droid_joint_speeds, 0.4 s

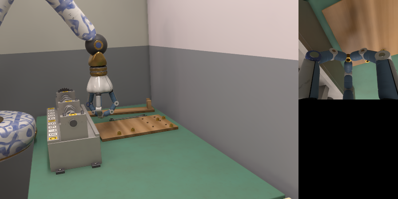R joints -3 25 0 119 0 35 51, 454 22 63, 0 0 -100, 67 -74 0, 10, tips 0 -13 132, 11 6 132, -11 7 133. Torso joints 458. Base. Camera 306 -1027 353, 29 93 -22, 95 -30 -4

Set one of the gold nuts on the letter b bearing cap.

[0.29, -0.22, 0.30, 0.03, -0.15, 0.21, -1.17, 1.00, 0.000, 0.000, 0.000, 0.000, 0.000, 0.000, 0.000, 0.000, 0.000, 0.000, 0.000, 0.000, 0.000]
